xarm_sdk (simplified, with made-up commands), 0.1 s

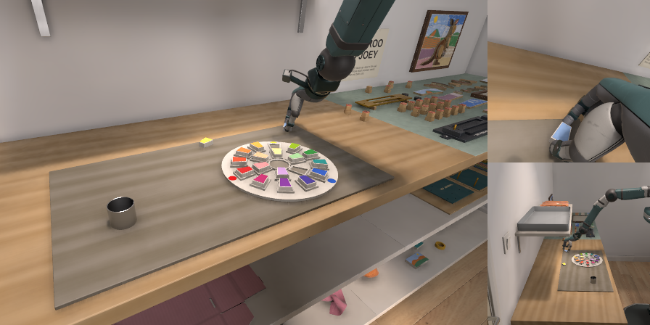R 731 -161 23, 20 21 -96, 81 -59 4, 14, tips 15 26 124, 15 67 126, 6 44 69. Base. Camera 134 352 318, 74 -46 -48, -51 -86 4
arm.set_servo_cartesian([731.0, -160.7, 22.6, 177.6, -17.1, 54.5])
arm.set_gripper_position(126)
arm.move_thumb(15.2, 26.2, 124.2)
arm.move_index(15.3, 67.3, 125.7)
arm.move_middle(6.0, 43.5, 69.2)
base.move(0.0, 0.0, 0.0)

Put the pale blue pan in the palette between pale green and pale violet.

arm.set_servo_cartesian([731.1, -159.7, 22.3, 177.9, -1.7, 73.4])
arm.set_gripper_position(0)
arm.move_thumb(15.3, 31.7, 123.1)
arm.move_index(15.8, 62.4, 124.7)
arm.move_middle(5.9, 43.5, 67.9)
base.move(-0.2, 0.0, 0.0)
